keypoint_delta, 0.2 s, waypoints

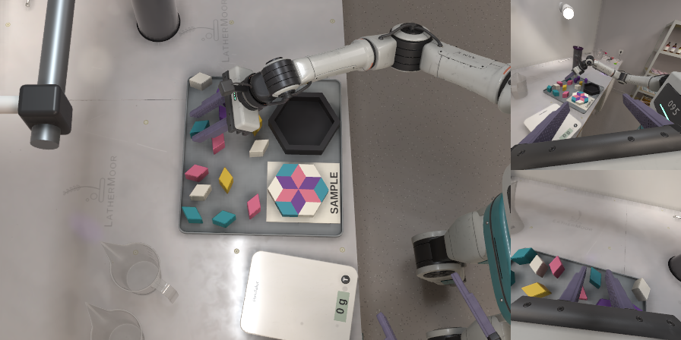R -118 1466 596, -65 75 -7, -11 0 99, 46. L 276 1229 185, -30 36 88, 84 -33 42, 128. Camera 2414, 0 95 32, 100 0 0

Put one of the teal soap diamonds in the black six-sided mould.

R500501500497500524502500476 L500500500
